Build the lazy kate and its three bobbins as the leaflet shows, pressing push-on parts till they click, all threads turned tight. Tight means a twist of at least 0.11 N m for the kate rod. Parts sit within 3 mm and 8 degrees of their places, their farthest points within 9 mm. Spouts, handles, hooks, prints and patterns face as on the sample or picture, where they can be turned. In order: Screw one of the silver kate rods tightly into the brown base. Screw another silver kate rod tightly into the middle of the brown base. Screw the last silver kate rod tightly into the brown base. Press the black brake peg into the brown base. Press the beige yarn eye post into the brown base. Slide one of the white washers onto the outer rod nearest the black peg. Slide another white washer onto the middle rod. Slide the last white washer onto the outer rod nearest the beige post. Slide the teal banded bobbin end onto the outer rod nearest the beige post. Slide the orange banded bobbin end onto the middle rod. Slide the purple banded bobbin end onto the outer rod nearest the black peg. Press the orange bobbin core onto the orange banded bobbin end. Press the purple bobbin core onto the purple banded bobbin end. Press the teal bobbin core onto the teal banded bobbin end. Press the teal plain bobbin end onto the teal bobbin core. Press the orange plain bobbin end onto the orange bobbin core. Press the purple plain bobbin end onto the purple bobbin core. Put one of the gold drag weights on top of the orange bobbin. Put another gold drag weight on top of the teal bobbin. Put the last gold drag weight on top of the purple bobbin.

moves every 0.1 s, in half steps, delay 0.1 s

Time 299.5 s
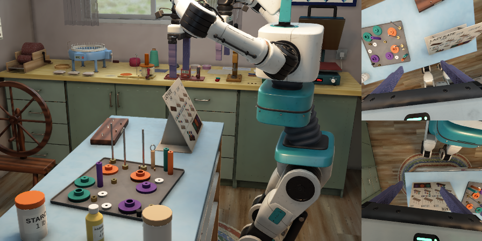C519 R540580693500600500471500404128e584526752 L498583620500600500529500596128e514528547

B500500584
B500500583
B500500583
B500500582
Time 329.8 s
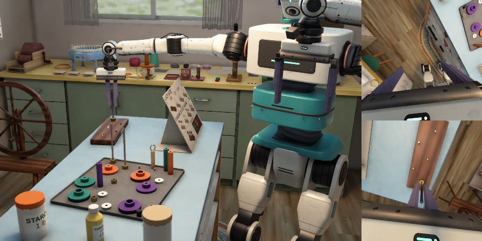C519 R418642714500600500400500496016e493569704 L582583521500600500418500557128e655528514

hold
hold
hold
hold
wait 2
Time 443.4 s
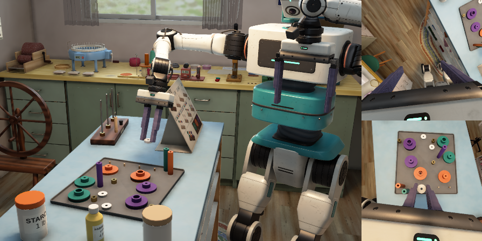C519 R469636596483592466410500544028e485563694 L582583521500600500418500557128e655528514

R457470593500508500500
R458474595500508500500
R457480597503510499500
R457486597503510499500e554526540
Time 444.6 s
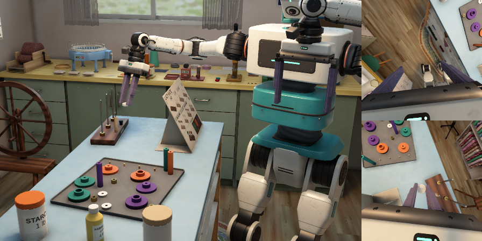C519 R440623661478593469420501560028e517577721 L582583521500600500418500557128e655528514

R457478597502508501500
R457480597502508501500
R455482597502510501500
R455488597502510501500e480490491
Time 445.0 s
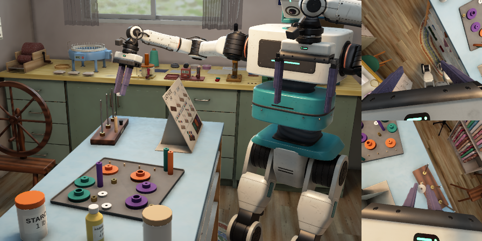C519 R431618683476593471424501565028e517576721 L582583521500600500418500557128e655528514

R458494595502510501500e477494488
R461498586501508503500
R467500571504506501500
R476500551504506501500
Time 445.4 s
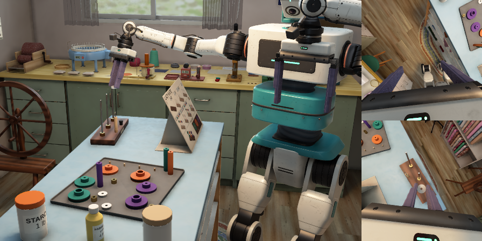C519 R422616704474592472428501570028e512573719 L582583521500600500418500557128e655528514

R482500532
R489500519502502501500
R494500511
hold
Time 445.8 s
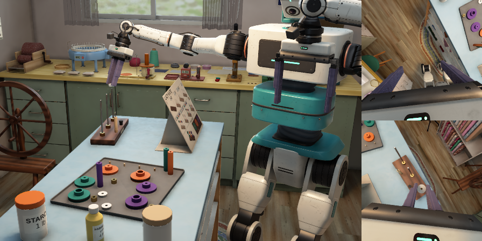C519 R418616713473593474430500572028e508570717 L582583521500600500418500557128e655528514

hold
hold
R500500500
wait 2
R500510500
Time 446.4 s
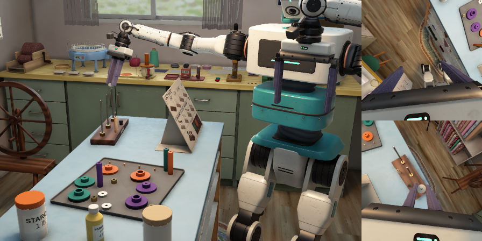C519 R418616713473593474430500572028e508570717 L582582521500600500418500557128e655528514

R499524502
R499532502
R500536500
R500554500e506522500
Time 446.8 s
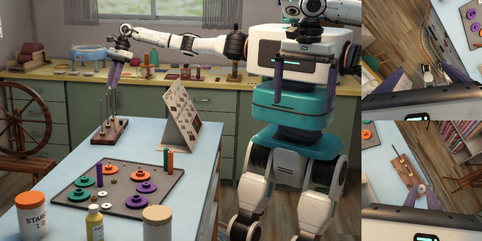C519 R417621713473593474430500572028e508571717 L582582521500600500418500557128e655528514

R500574500e507530498
R500588500e505530498
R500592500e504528495
R500584500e501528492
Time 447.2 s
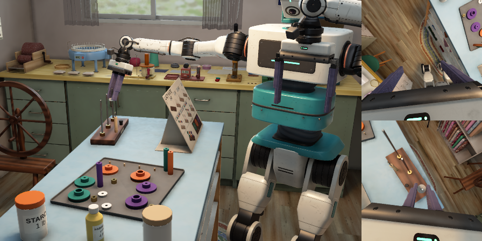C519 R417636713473593474430500572028e509577717 L582583521500600500418500557128e655528514

R501572503
R501552503
R500532500
R500518500
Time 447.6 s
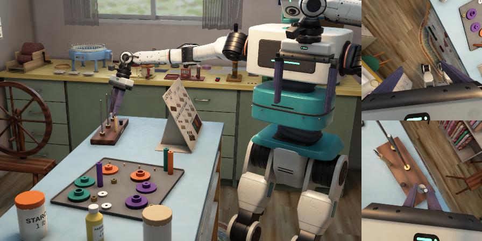C519 R417652713473593474430500572028e509582715 L582582521500600500418500557128e655528514

R500510500500500500516
R500504500
hold
R500500500
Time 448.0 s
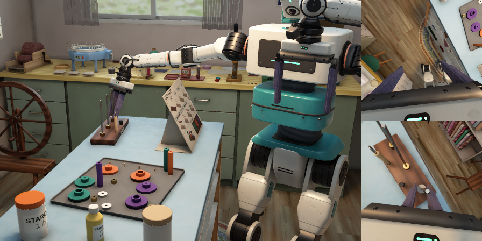C519 R417655713473593474430500572041e508583714 L582583521500600500418500557128e655528514

hold
hold
R500480500
R499458497
R496434492
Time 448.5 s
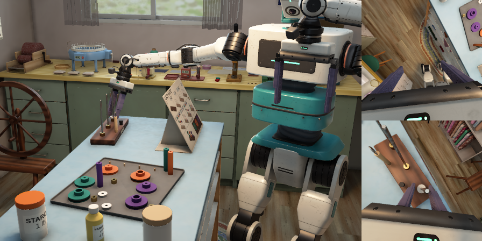C519 R417654713473593474430500572044e509582715 L582583521500600500418500557128e655528514

R489414483499502502500e500480506
R476412466497502503500
R465420449497502503500
R455428435497504503500
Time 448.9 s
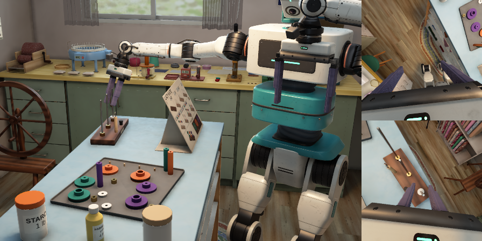C519 R415636709471592473431500573044e508577716 L582582521500600500418500557128e655528514

R449436427494504504500
R448440424494504506500
R446444424495504507500e463484468
R447458416496504505500
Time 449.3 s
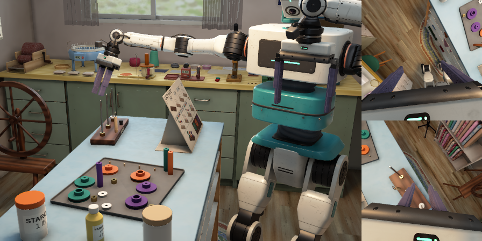C519 R404621694468590471433500575044e500571711 L582583521500600500418500557128e655528514

R449476410494504504500
R454502407495506507500
R457522406495506507500
R461534406494504506500
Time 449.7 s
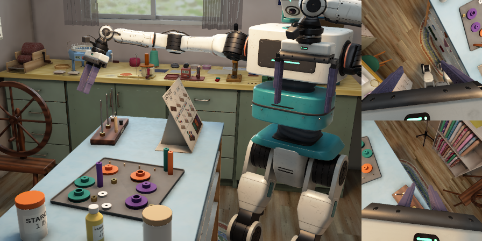C519 R393616674463588469436500577044e492566703 L582583521500600500418500557128e655528514

R466538405495506507500
R471534403495506507500
R476528400496506505500
R483520397497506503500
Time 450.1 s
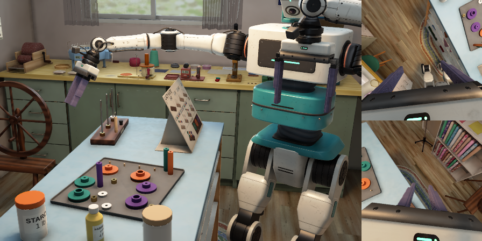C519 R385623652458585468439500580044e485562694 L582583521500600500418500557128e655528514

R490514395497506503500
R499512396499506504500
R505510396499506502500e481486447
R514510395500506500500
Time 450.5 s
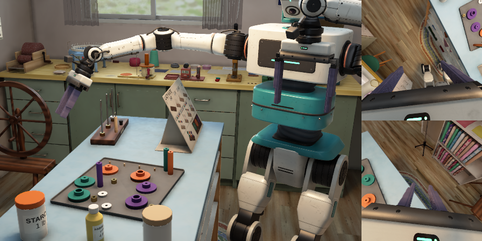C519 R382627629454583469443500582044e480560683 L582583521500600500418500557128e655528514

R520508397500506500500
R529512400501506498500
R535510402501506496500
R543510403502506494500
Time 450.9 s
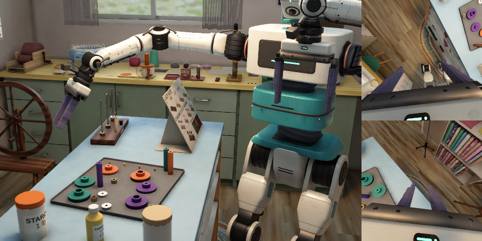C519 R387630606453584471447500585044e476557671 L582582521500600500418500557128e655528514

R548512405504506495500
R553510409504506495500
R560510413502506494494
R563510416503504492500
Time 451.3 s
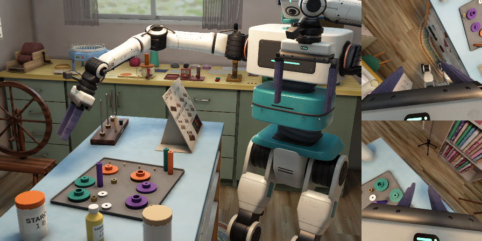C519 R397632584455586476451500587044e474555657 L582582521500600500418500557128e655528514

R567510418503504492500
R573510420503506492500
R575510425505506493500
R577508427505504493500
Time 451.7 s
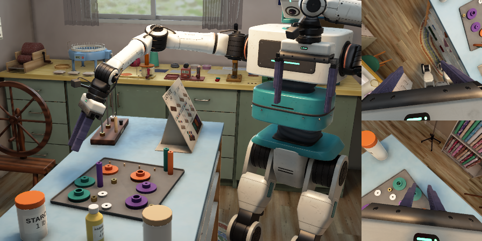C519 R413634566459589479455500589038e475554643 L582583521500600500418500557128e655528514

R578512428503504492500
R576526434503504492500
R567544443503504492500
R544560460502502494500
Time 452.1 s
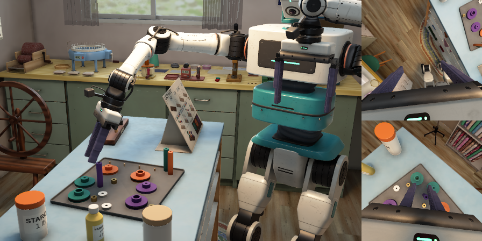C519 R430638550463592484458499591038e478554629 L582582521500600500418500557128e655528514

R522566480
R509552493
R503534499
R500520500
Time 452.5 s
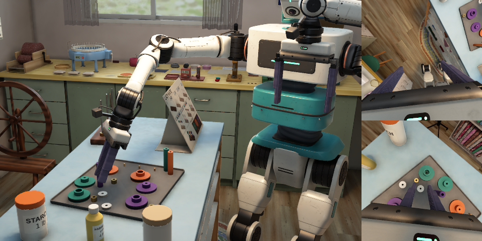C519 R437651544465593485459499591038e480561621 L582583521500600500418500557128e655528514

R498512499
hold
hold
hold
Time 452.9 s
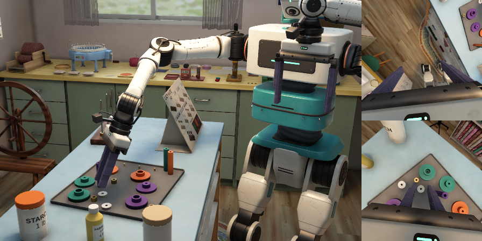C519 R436654544465593485459500591038e481563621 L582583521500600500418500557128e655528514

R499500502
R499502502
R500512500
R500524500
R500532500
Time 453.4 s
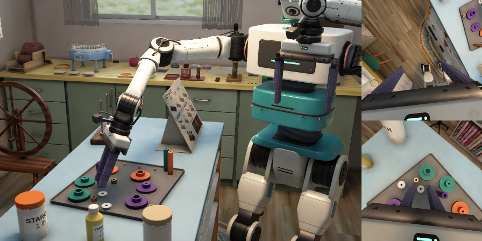C519 R436655544465593485459500591038e481563621 L582582521500600500418500557128e655529514

R502534501e505514485
R503528499
R501518498
R500514500
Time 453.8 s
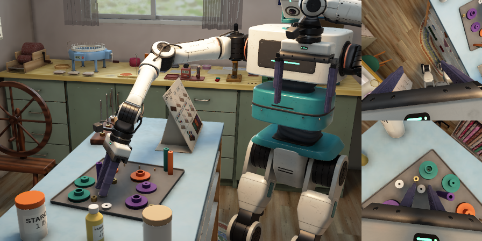C519 R437662544465593485459500591038e482566618 L582582521500600500418500557128e655528514

R500508500
R500502500
R500500500
R500500500500500500462
hold
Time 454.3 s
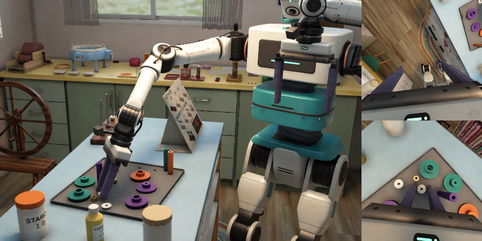C519 R437664544465593485459500591038e482568618 L582583521500600500418500557128e655528514

hold
hold
hold
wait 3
R500482500
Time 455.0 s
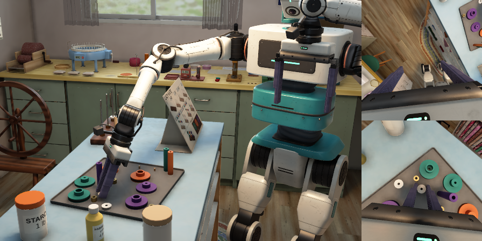C519 R437664544465593485459500591029e482568618 L582583521500600500418500557128e655528514

R500458500
R501430504
R501412509501502498500
R505406529501506498500
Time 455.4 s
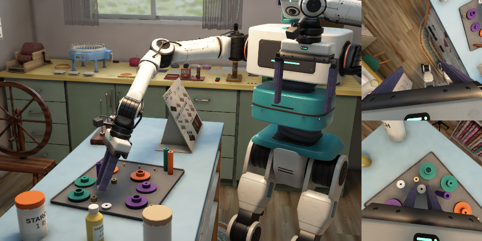C519 R437655544465592485459500591029e481562621 L582583521500600500418500557128e655528514

R510412550500508500500
R511426572500510500500
R512438587501512498500
R513448596503514499500e491464590
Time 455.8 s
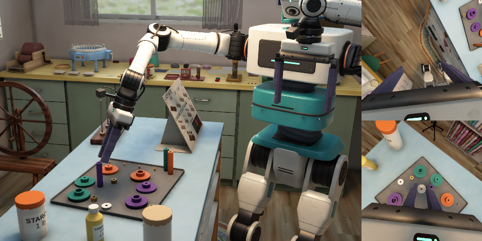C519 R438636555464592486464500593029e477550634 L582583521500600500418500557128e655528514

R513458600503516499500e495482594
R511474606503516499500e495512598
R506490610503518499500e501522600
R501506611500518500500e508522596
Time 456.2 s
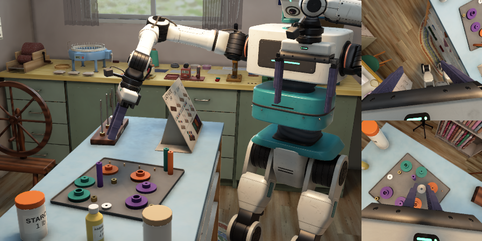C519 R441626577463592490475500597029e475547656 L582583521500600500418500557128e655528514

R501514611501516498500
R499514610503516499500
R495508611503518499500
R490498611502518501500
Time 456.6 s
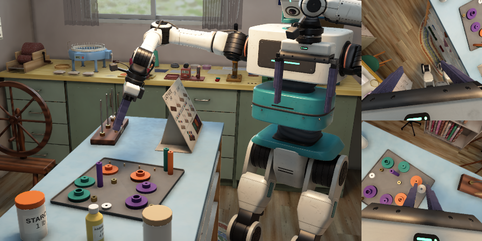C519 R441627601463593495487501599029e478554678 L582582521500600500418500557128e655529514

R487488608502518501500
R484484607502518501500
R480482605502516501500
R477478607503516499500
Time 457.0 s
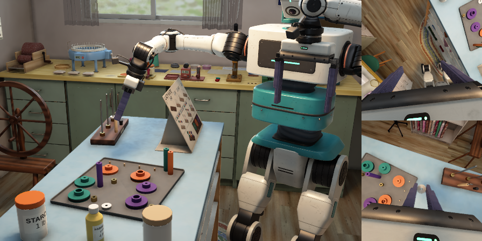C519 R439625625462592500501501600029e487565697 L582582521500600500418500557128e655528514

R474476605503518499500
R470474602502518501500
R467474601502516501500
R464478602502516501500
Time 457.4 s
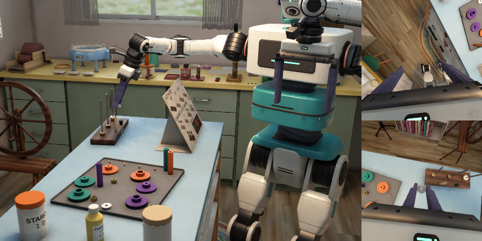C519 R433620649463593505514500599029e497573708 L582583521500600500418500557128e655529514

R462484601500516500500
R458490600502516501500e519512513
R455494597502516501500e511512506
R459498585501514503500e507504505
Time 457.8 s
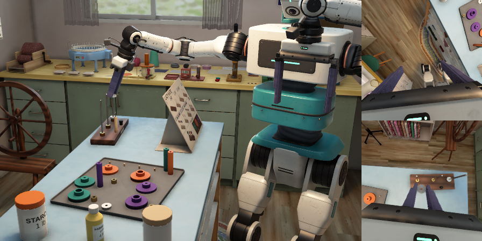C519 R424616672464593509525500597029e503576712 L582582521500600500418500557128e655528514

R464500572501512503500e505500504
R474500550502510501500e500498500
R483500530502506501500e497502497
R490498518e502502501
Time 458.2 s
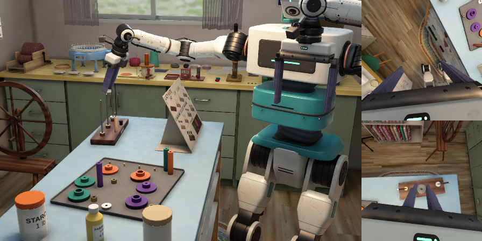C519 R417616688465593513534500594029e504576713 L582582522500600500418500557128e655528514

R496500511500502500500
R498500506
hold
hold
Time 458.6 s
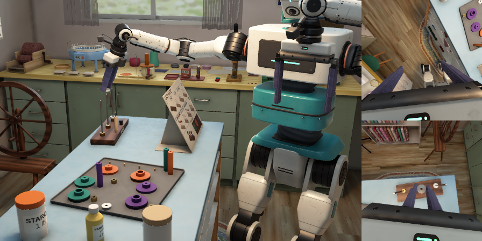C519 R415616691465593514536500593029e503576712 L582583521500600500418500557128e655528514

hold
hold
R501512498
R501524498
R500530500
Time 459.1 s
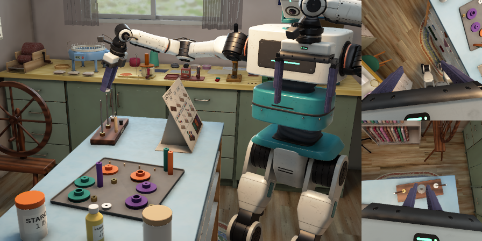C519 R415617690465593514536500593029e503576713 L582582521500600500418500557128e655528514

R498536499
R500556500
R500576500e513518505
R500588500
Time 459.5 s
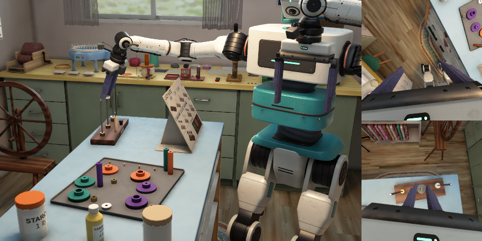C519 R415626690465593514536499593029e505577714 L582582521500600500418500557128e655528514

R500592500
R500584500e504512499
R500572500
R500552500
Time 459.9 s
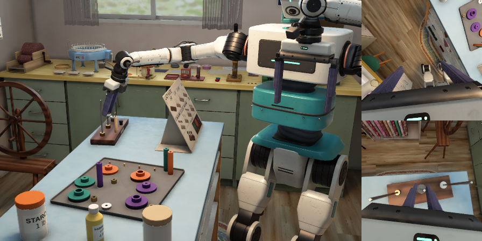C519 R415646690465593514536499593029e506580714 L582582521500600500418500557128e655528514

R500532500
R500518500
R500512500500500500515
hold
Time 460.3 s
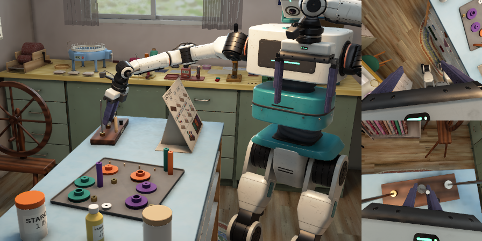C519 R415655690465593514536500593029e506580713 L582583521500600500418500557128e655528514

hold
hold
hold
hold
R500482500
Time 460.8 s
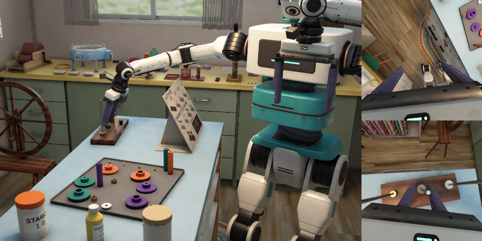C519 R415655690465593514536500593044e506580713 L582583521500600500418500557128e655528514

R500460500
R500434500e507500505
R500414500e503498503
R500402500e497490501
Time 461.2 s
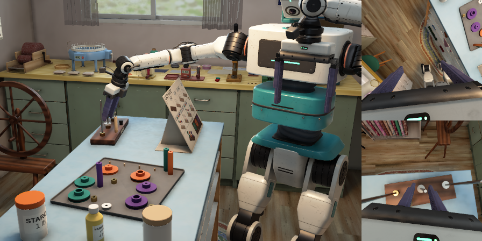C519 R415647690465593514536500593044e506580714 L582582521500600500418500557128e655528514

R501398496e492488497
R507398487500496500500e487490493
R512402477500492500500
R521410459500488500500
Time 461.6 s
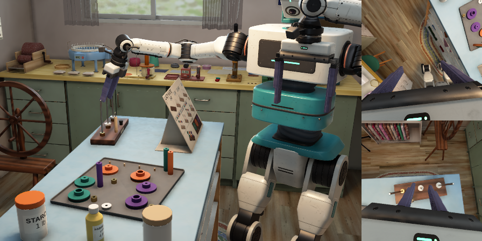C519 R416624689465593513535500594044e505578714 L582582521500600500418500557128e655528514

R528420444503486499500
R532428433503482499500
R534434427500480500500e475490481
R538450422498478499500
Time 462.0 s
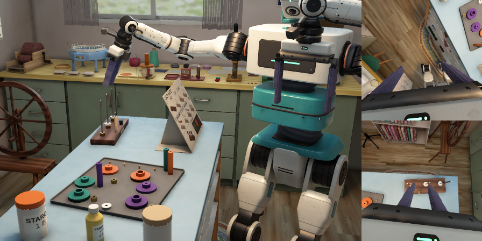C519 R422605678463592510524499597044e502574712 L582583521500600500418500557128e655528514

R538474416498476499500
R535518419501476498500
R531556424501478498500
R526576431498480499500e504506501
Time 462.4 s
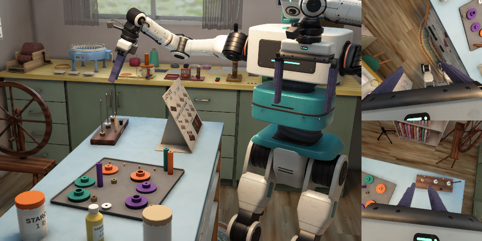C519 R430600660462592503506499600044e498572709 L582583521500600500418500557128e655528514

R523580436498482499500e501508498
R521580433498482499500
R523576430498480499500
R525566422498478499500
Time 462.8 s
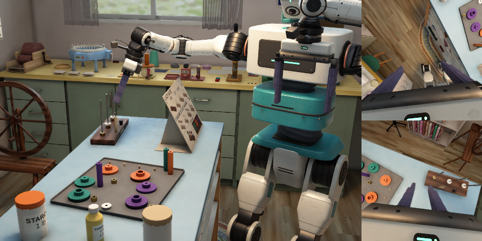C519 R436617644462593497492499600044e498573709 L582582522500600500418500557128e655528514

R526554414498476499500
R525540405500474500500
R523530400500472500500
R521526397498472499500
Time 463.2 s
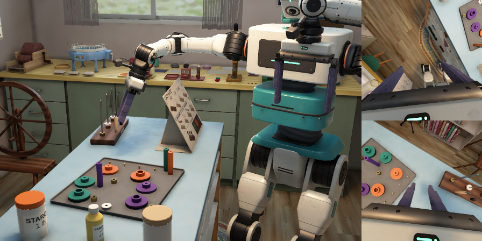C519 R441630625463593491474499596044e491567702 L582582522500600500418500557128e655528514

R519526398498472499500
R517524398498470499500
R513522396498470499500e465468420
R511524396498472499500
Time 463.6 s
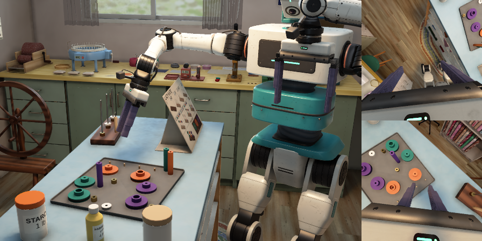C519 R446636602467593483453499588044e481560687 L582583521500600500418500557128e655528514

R508522394497472501500
R507524396500472500500
R502524397500472500500
R501524396497472501500
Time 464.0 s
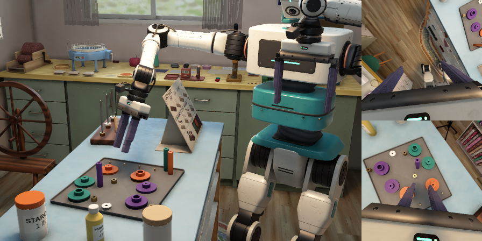C519 R448641579471593476435499576044e475555666 L582582521500600500418500557128e655528514

R499524396497472501500
R496522397498472499500e504510406
R492522397498472499500
R487522398499474502500
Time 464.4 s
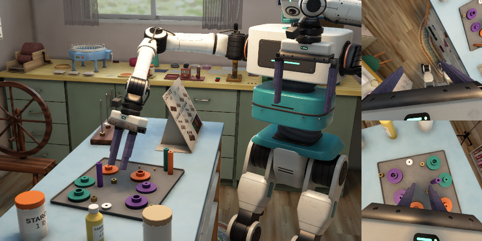C519 R448647555478593470420500560044e474556644 L582583521500600500418500557128e655528514

R487522400499474502500
R488520413500476500500
R489516430498482499500
R491510452497488501500
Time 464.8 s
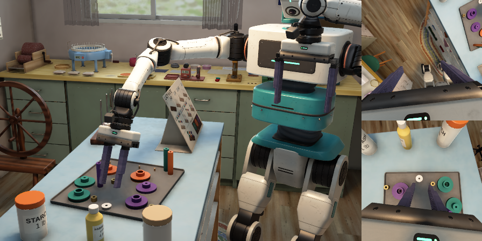C519 R445652534484593467410500543044e479565623 L582583521500600500418500557128e655528514

R494508470499492502500
R495504483499494502500
R497502490
hold
